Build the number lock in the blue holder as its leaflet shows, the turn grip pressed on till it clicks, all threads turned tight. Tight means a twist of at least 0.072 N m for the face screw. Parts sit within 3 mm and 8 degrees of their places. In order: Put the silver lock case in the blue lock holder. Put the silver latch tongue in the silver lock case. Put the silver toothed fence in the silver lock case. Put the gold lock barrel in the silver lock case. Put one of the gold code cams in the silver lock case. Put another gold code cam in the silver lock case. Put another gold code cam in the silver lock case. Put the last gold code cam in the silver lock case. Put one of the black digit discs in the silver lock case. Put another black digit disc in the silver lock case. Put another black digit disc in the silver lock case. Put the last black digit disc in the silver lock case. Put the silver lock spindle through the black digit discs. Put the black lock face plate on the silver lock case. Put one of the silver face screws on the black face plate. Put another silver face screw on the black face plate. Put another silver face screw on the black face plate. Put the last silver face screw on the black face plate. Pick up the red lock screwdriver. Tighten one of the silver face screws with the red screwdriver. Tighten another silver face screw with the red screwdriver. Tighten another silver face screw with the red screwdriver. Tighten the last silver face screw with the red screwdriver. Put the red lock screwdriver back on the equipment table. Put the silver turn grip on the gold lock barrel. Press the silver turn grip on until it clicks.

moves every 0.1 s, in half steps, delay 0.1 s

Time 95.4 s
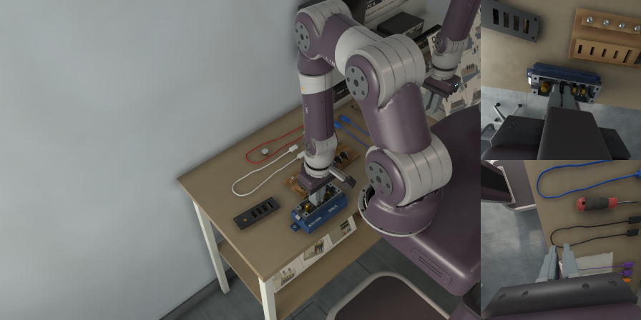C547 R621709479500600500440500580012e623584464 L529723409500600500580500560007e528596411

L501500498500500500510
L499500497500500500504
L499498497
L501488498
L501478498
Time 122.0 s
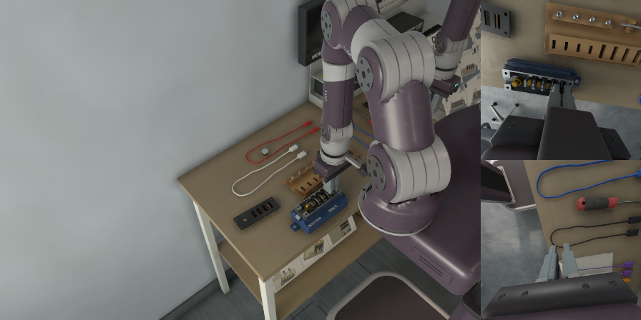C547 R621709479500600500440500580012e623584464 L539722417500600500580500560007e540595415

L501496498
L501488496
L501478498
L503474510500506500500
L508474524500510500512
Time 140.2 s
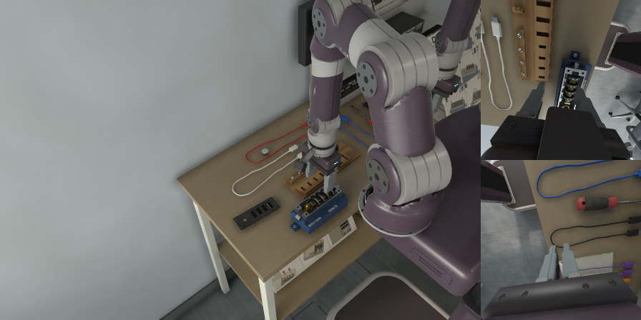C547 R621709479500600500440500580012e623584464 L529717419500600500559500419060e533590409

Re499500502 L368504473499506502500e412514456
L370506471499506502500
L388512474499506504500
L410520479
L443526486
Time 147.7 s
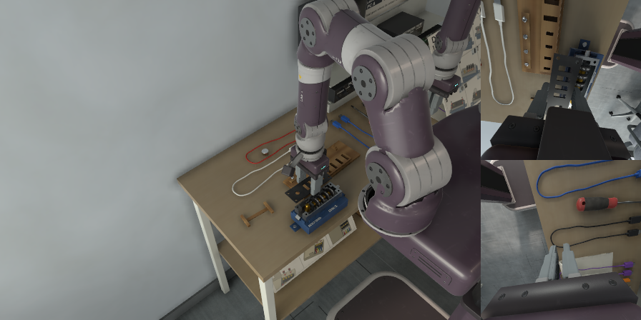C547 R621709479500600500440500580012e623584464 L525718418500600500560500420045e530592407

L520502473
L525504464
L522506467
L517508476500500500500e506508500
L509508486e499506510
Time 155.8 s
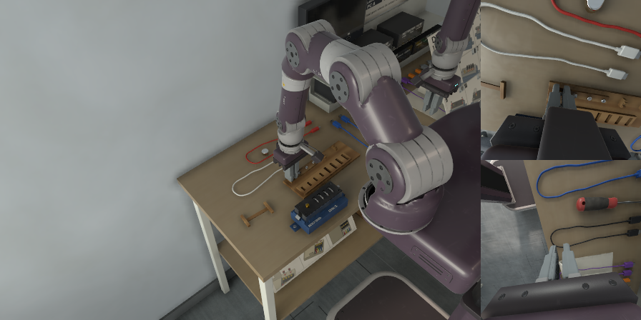C547 R621709479500600500440500580012e623584464 L514734440500600500577501564008e524610420

L501452496500496500500
L501434492498494499500
L502432475498492499500
L506438453500488500500
L508452424500480500500
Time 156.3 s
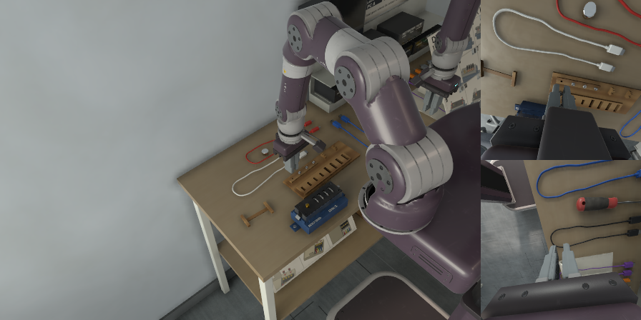C547 R621709479500600500440500580012e623584464 L515722438500600500574500567008e525598416

L512468400498474499500
L513486384498472499500
L513498379498472499500e481486453
L512508392498476499500
L512514411498484499500
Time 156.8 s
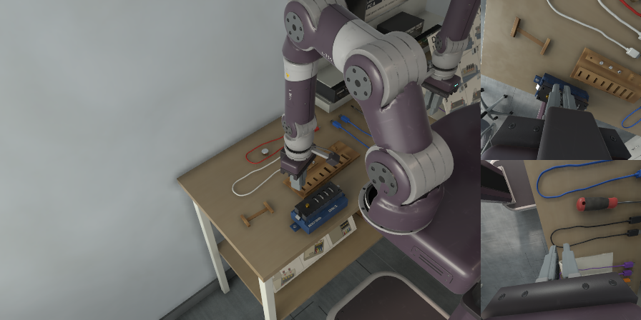C547 R621709479500600500440500580012e623584464 L518714412500600501558500582008e523587405

L509518439500492500500
L504520465500494500500
L501514485
L501508496
hold
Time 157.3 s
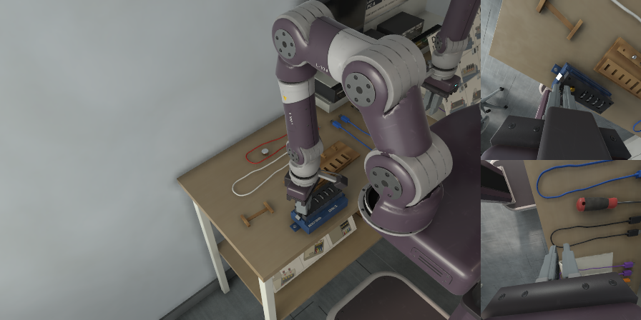C547 R620709479500600500440500580012e623584464 L519719399500600500550500586008e518591400

hold
hold
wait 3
L501500498
L503504497
L503506497
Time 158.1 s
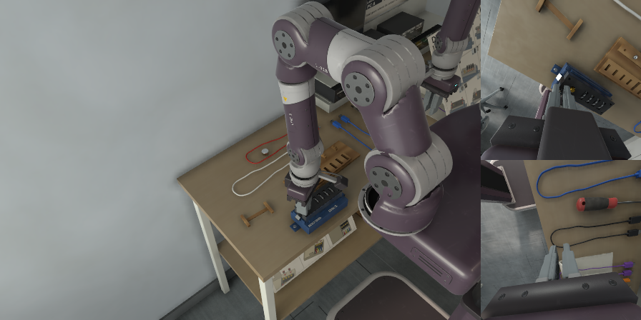C547 R620709479500600500440500580012e623584464 L520719399500600500550500586008e518592401

L503506499
L500506500
L501506498
L501506498
L501506498
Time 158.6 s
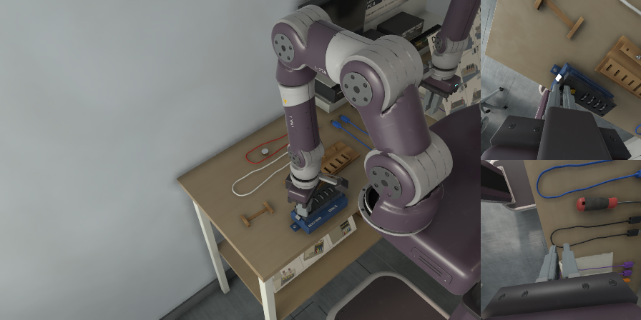C547 R620709479500600500440500580012e623584464 L520721399500600500550500586008e518594402

L501506498
L499502497500498500506
L499498497500500500500
hold
hold
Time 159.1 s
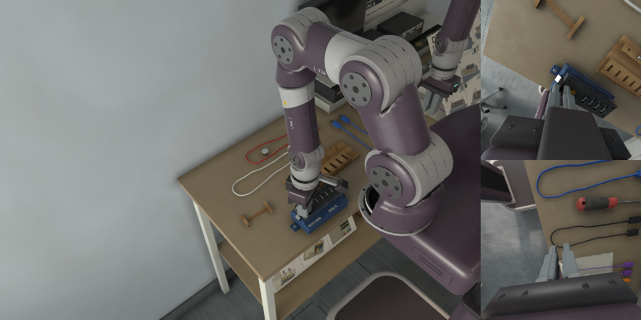C547 R621709479500600500440500580012e623584464 L520722399500600500550500586008e518595402

hold
hold
hold
L499498497500498500510
L499498497500498500505
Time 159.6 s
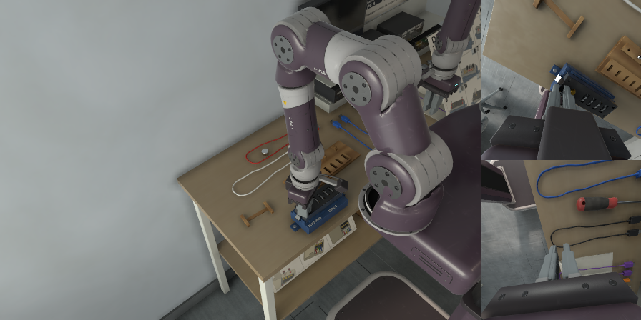C547 R621709479500600500440500580012e623584464 L520722399500600500550500586008e518595402

hold
hold
L501492498
L501482498
L502474507500502500500
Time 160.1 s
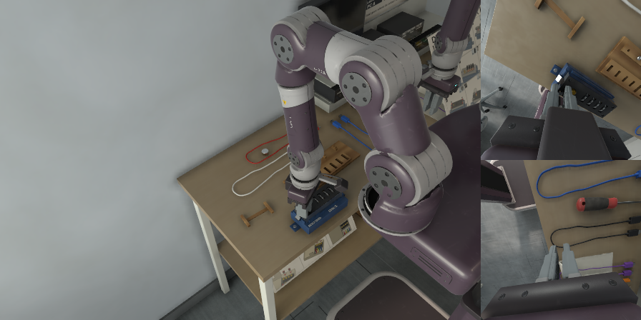C547 R620709479500600500440500580012e623584464 L520721399500600500550500587013e518594402

L502474520500504500500
L502480543500506500504
L503488571500512500500
L502496596500520500500
L501500617500524500500
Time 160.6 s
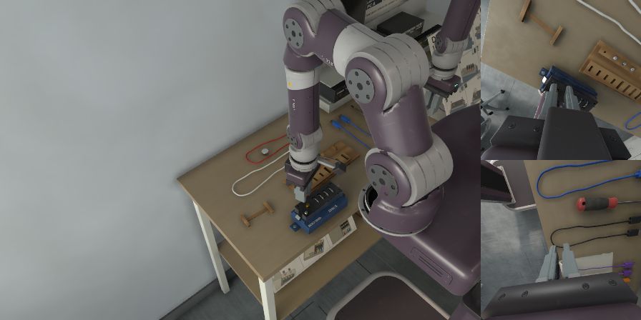C547 R620709478500600500440500580012e623584464 L520716411500600500556500583017e523589404

L501510623500526500500
L504520620502528501500
L503534601502526501500
L502550573503518499500
L500554542503512499500
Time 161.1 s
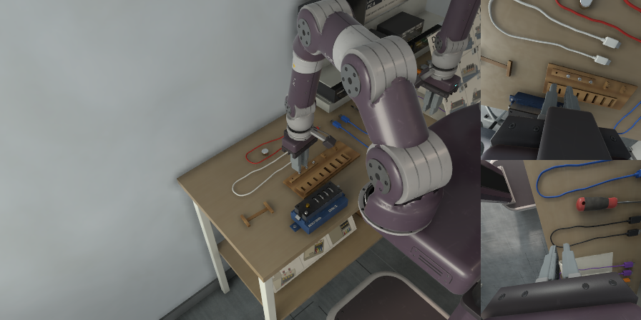C547 R621709479500600500440500580012e623584464 L520722441500600499573501568017e530598417

L498546516502508501500
L499532502
L501516498502502501500
L501506498
hold
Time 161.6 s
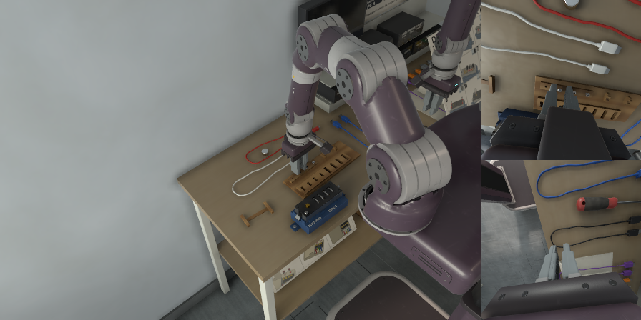C547 R621709479500600500440500580012e623584464 L520732445500600499577501564017e530609422

L499500497
hold
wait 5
L498502499500502500500
L498508499
L499510497
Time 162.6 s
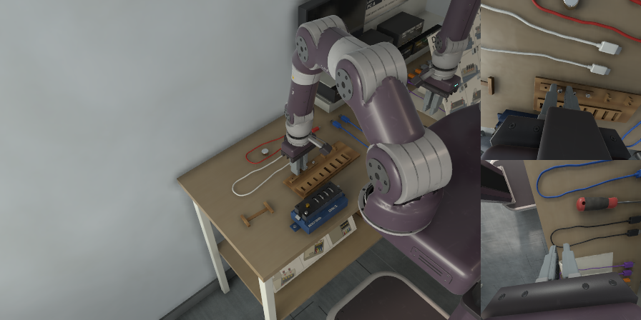C547 R621709479500600500440500580012e623584464 L520732445500600500577500564017e530609422

L501508498
L501504498
hold
hold
L501498498502500501483
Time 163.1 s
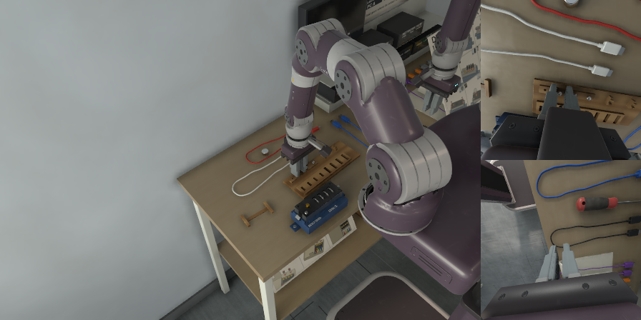C547 R621709479500600500440500580012e623584464 L520734445500600500577501564017e529611422

hold
hold
hold
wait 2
L499488496501500498506
L499472496
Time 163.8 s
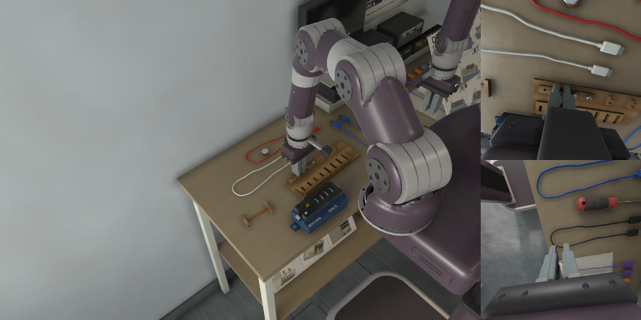C547 R621709479500600500440500580012e623584464 L520734445499600500577500564008e529611422

L501448496
L505428493
L515426480498502499500
L531436466
L551456446498504499500
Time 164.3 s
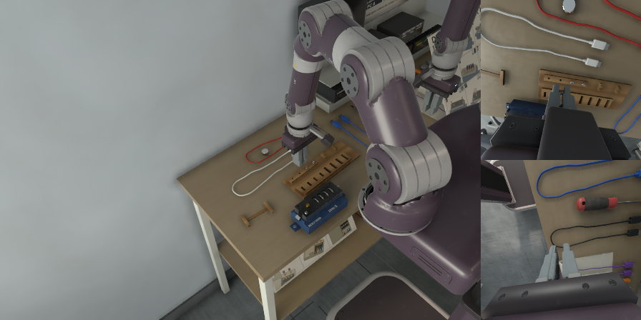C547 R621709479500600500440500580012e623584464 L521720443500600501578499563008e531598418

L566474428
L569494425500504500500
L562508433
Re499500502 L542518453e525512494
L524524473498502499500
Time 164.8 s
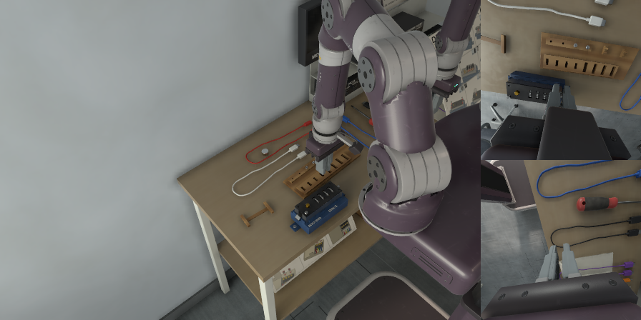C547 R621709478500600500440500580012e623584464 L537715427499600501579500561008e541589413

L511518487
L502508494
hold
hold
hold
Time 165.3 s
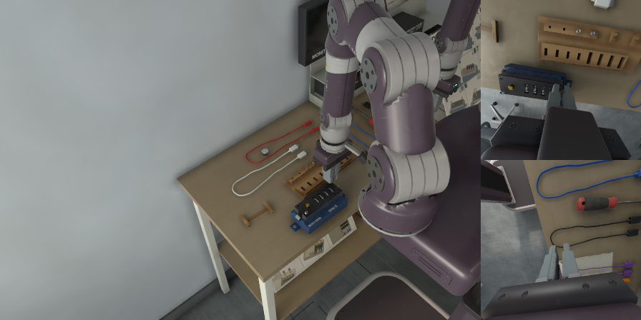C547 R621709479500600500440500580012e623584464 L540719424500600500580500560008e543592413

hold
L501500498
hold
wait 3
L499502497
L499504497
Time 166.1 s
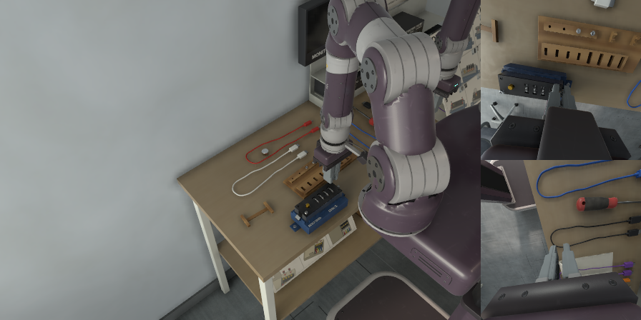C547 R621709479500600500440500580012e623584464 L540719424500600500580500560008e543592413

L497504497
L499504497
L499506497
L499506497
L499506497
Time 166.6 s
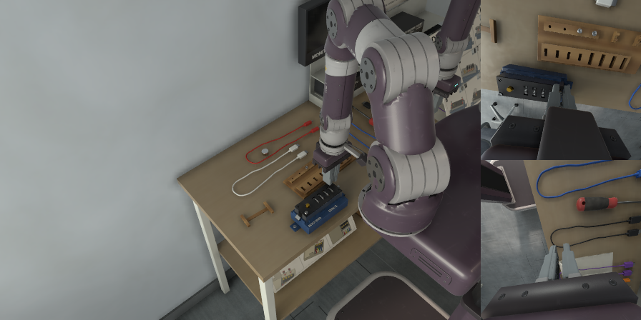C547 R621709479500600500440500580012e623584464 L540721424500600500580500560008e542594414

L501506498
L501506498
L501504498
hold
hold
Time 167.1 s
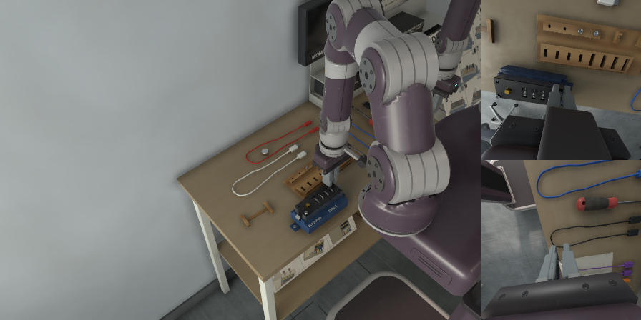C547 R621709479500600500440500580012e623584464 L540722424500600500580500560008e542596414

L501500498502498501510
L501500498500498500505
L501500496500500500500
hold
L499496497
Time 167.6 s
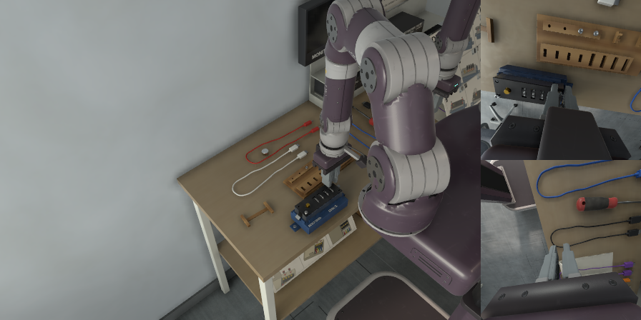C547 R621709479500600500440500580012e623584464 L540723424500600500580500561013e542596414

L499486497
L499476497
L495474509
Re499500502 L485474524500500500505e493486489
L471484551500498500500
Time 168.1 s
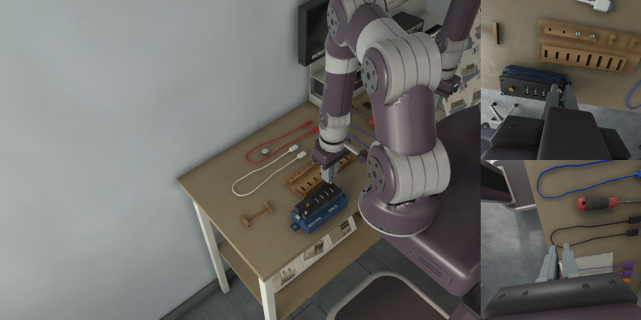C547 R621709479500600500440500580012e623584464 L539718425500600500580500561013e542592413

L460494573
L453510585500496500500
L454526583500496500500
L465544564
L477554541502498501500
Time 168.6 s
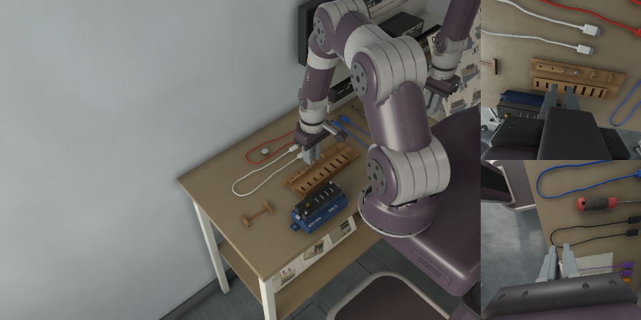C547 R620709479500600500440500580012e623584464 L528721445500600499578500563018e537598417

L487552519
L496540505
L500524500
L501510498
L499502497
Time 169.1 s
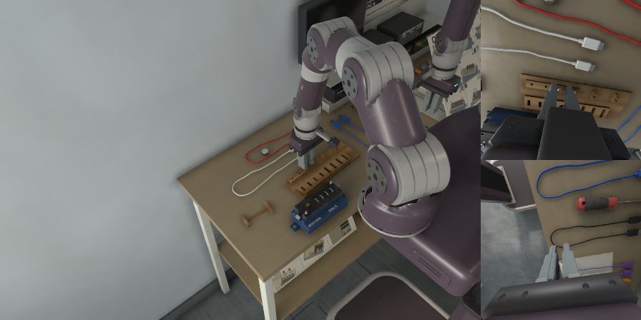C547 R621709479500600500440500580012e623584464 L526732450500600499577500563018e535610422

hold
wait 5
L501500498500498500500
L499502497
L499508497
L499510497
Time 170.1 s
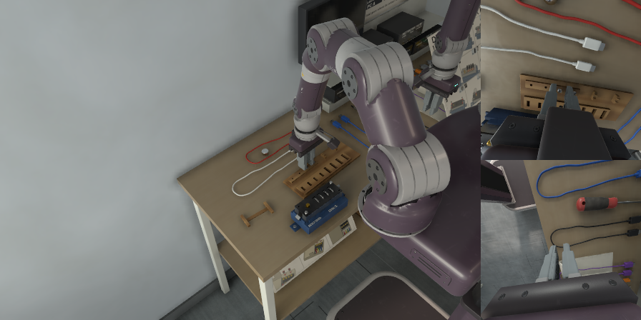C547 R621709479500600500440500580012e623584464 L526732449500600500577500564018e535611422

L501508498
L501504498
hold
hold
L499498497500500500482
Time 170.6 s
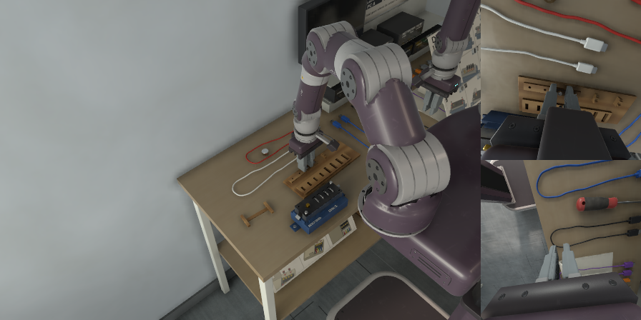C547 R621709479500600500440500580012e623584464 L526734450500600500577500564018e535613422

hold
hold
hold
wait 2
L501486498502500501506
L501470496
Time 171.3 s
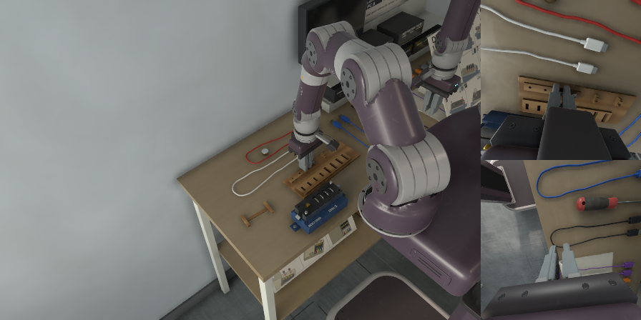C547 R621709479500600500440500580012e623584464 L526734450500600500577500564008e535613422

L503444492
L505426487
L518426468498502499500
L530438445
L546460417498504499500
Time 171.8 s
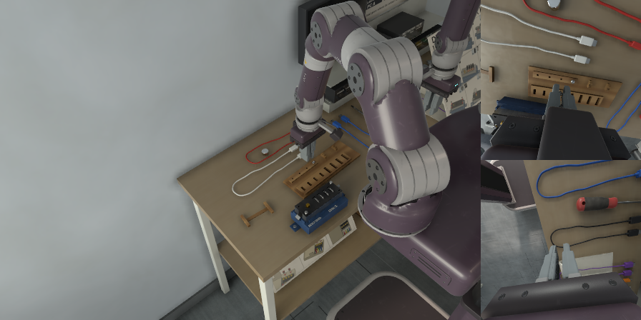C547 R621709479500600500440500580012e623584464 L527720447499600501577500563008e537599417

L560480396
L561498392499504497500
L553510404
L536518432498502499500
L521522459
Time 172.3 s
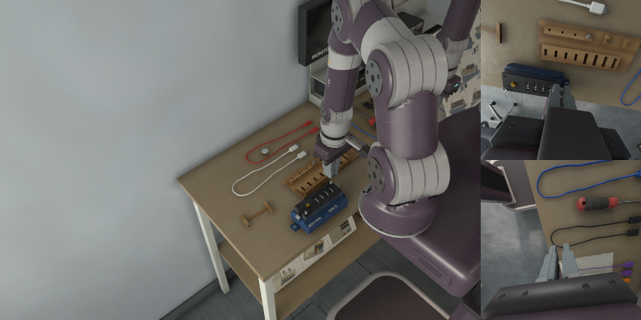C547 R621709478500600500440500580012e623584464 L541715423500600501579500561008e544589409

L509518480
L505510491
L501504496
Le502504482
Le502502482
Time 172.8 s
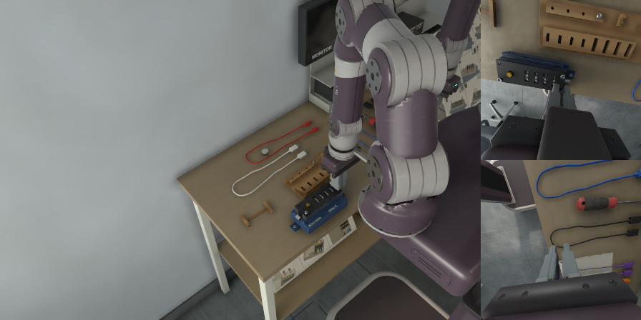C547 R621709479500600500440500580012e623584464 L544719418500600500579500561008e546592411

Le503502484
hold
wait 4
L499500497
L499504497500502500500
L499506497
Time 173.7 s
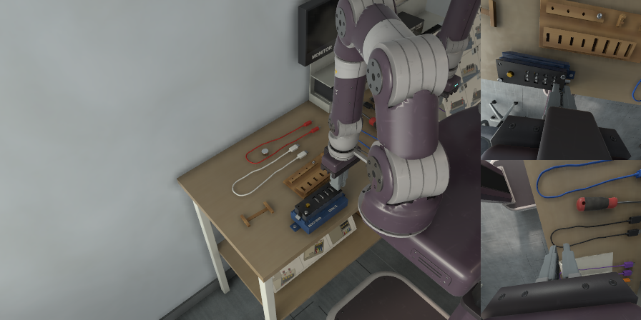C547 R621709479500600500440500580012e623584464 L544719418500600500579500561008e546592410

L501508498e498508512
Re499500502 L501506498e497506514
L501506498
L499506496
L499506496
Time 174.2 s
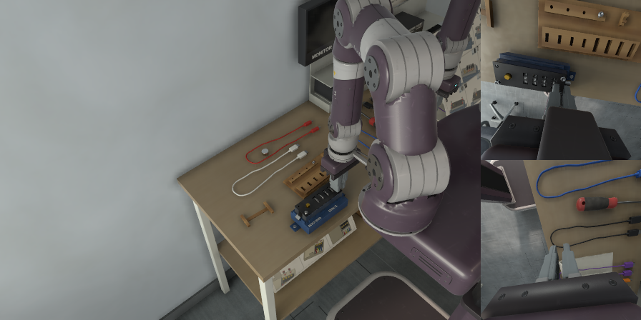C547 R621709479500600500440500580012e623584465 L544721418500600500580500560008e545594413

L499506497
L501502498
L501500498502500501506
hold
hold
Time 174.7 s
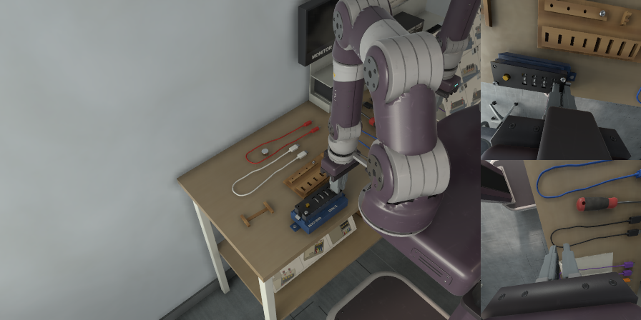C547 R621709479500600500440500580012e623584465 L544722418500600500580500560008e545595413

hold
hold
L501500498500500500510
L501500498500500500505
L499494497
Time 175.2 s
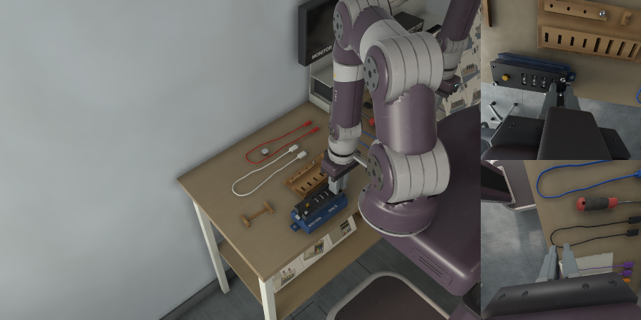C547 R621709479500600500440500580012e623584465 L544723418499600500580500560017e545595413

L499484497
L499476504
L495474513
L489478532500500500504
L480486557500498500500
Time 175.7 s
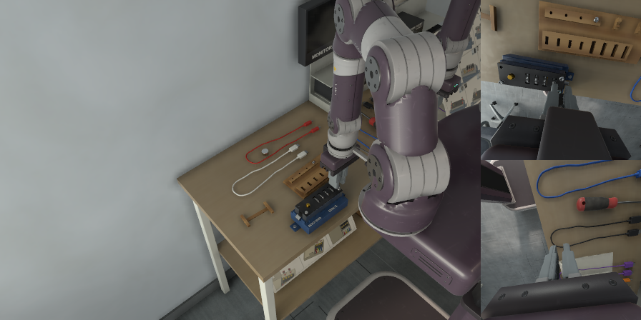C547 R621709479500600500440500580012e623584465 L543718420500600500580500560013e545591412

L472494581
L465502600500496500500
L464512604500496500500
L466524596500496500500
L473536577502496501500
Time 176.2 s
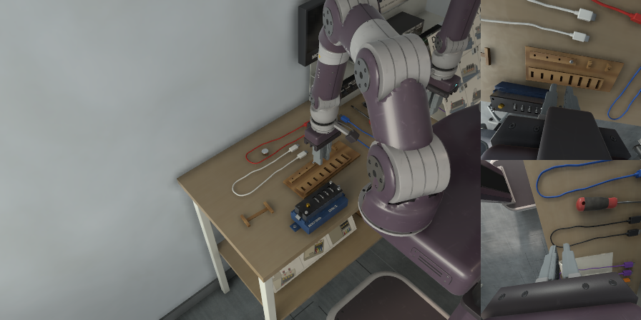C547 R621709479500600500440500580012e623584465 L535719444500600499578500562017e541595418

L481548553
L490550528
L495542509502498501500
L498528499
L501514496
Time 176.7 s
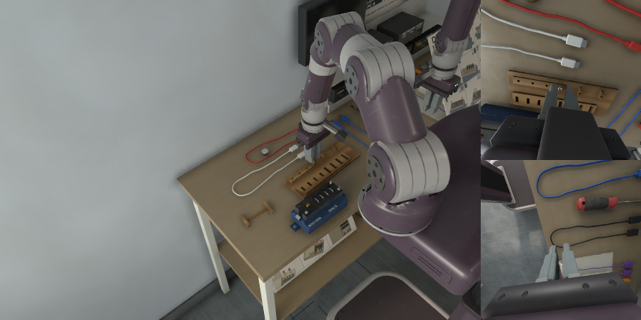C547 R621709479500600500440500580012e623583464 L531731454500600499577500564017e539610425

hold
hold
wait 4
L499500497
L498502499500502500500
L498508499
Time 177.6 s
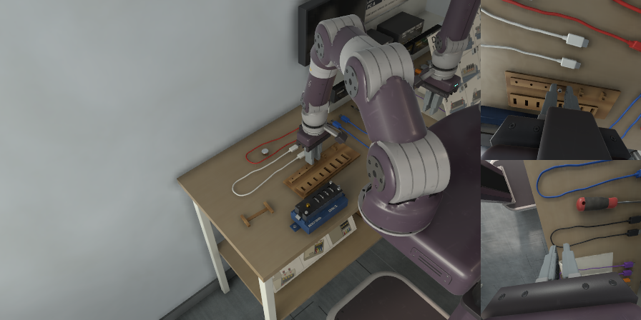C547 R621709479500600500440500580012e623584465 L531732454500600500577500564017e539611425

L499510497
L499508497
hold
hold
L501498498502500501483
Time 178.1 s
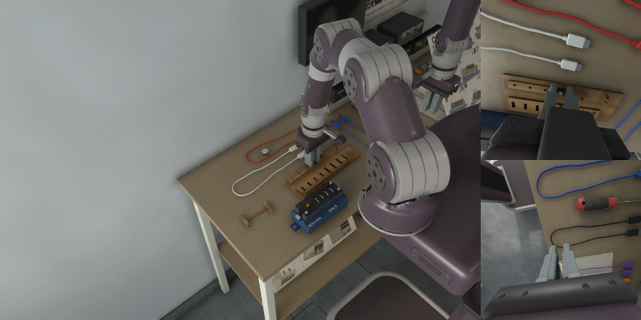C547 R621709479500600500440500580012e623583465 L531734454500600500577500563017e539613425

hold
L499500497500500500500
hold
hold
hold
